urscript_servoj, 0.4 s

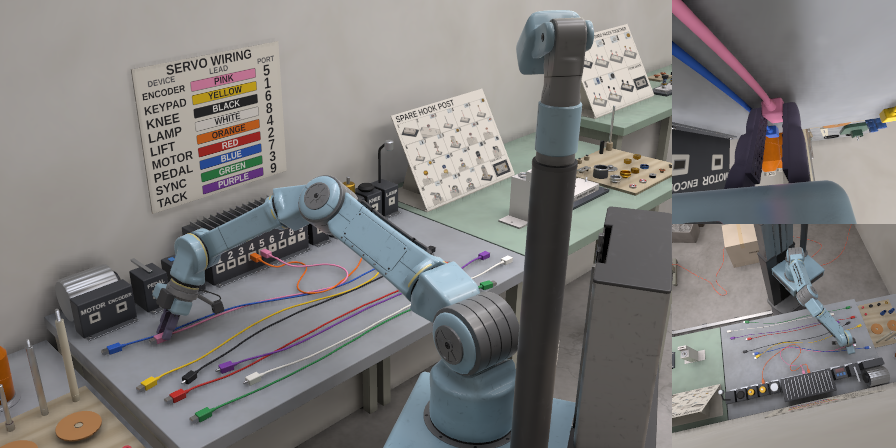R joints 34 71 45 65 -33 52 -80, 747 -78 820, 25 43 -87, -86 50 -1, 16. Torso joints 501. Base. Camera -150 1066 1705, 36 -84 -41, -93 -38 -3
servoj([0.5930, 1.2441, 0.7876, 1.1338, -0.5674, 0.9119, -1.3932])
rq_move(200)
set_torso([0.501])
set_base([0.000, 0.000, 0.0000])

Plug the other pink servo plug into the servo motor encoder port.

servoj([0.5579, 1.0929, 0.6818, 1.2678, -0.4684, 0.6909, -0.9773])
rq_move(255)
set_base([0.000, 0.000, -0.0002])
